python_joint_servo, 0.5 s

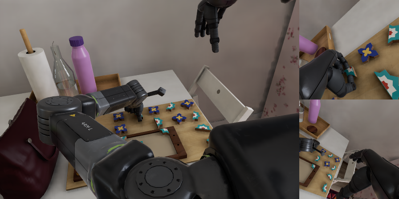R joints 130 14 -77 97 -93 102 -98, 437 22 409, 0 0 -100, 100 0 0, 96, tips 15 -12 123, 21 106 124, 4 106 125, -13 107 122, -28 104 102. L joints 90 38 -103 81 52 -51 65, 643 216 13, 0 0 -100, -100 -6 0, 8, tips 18 -30 106, 18 -63 107, 7 -43 70, -10 -40 62, -21 -40 56. Torso joints 206. Base. Camera -105 247 621, 82 -9 -57, -15 -99 -6
right.servo_j([2.263, 0.247, -1.349, 1.693, -1.630, 1.781, -1.712])
right.gripper.move(0.096)
right.move_thumb(0.015, -0.012, 0.123)
right.move_index(0.021, 0.106, 0.124)
right.move_middle(0.004, 0.106, 0.125)
right.move_ring(-0.013, 0.107, 0.122)
right.move_little(-0.028, 0.104, 0.102)
left.servo_j([1.576, 0.660, -1.800, 1.410, 0.900, -0.887, 1.143])
left.gripper.move(0.008)
left.move_thumb(0.018, -0.030, 0.106)
left.move_index(0.018, -0.063, 0.107)
left.move_middle(0.007, -0.043, 0.070)
left.move_ring(-0.010, -0.040, 0.062)
left.move_little(-0.021, -0.040, 0.056)
torso.move(0.206)
base.move(0.000, 0.000, 0.000)

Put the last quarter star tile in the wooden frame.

left.servo_j([1.638, 0.740, -1.780, 1.527, 1.006, -0.860, 0.938])
left.gripper.move(0.000)
left.move_thumb(0.018, -0.033, 0.104)
left.move_index(0.019, -0.056, 0.105)
left.move_middle(0.007, -0.043, 0.065)
left.move_ring(-0.010, -0.040, 0.058)
left.move_little(-0.021, -0.040, 0.053)
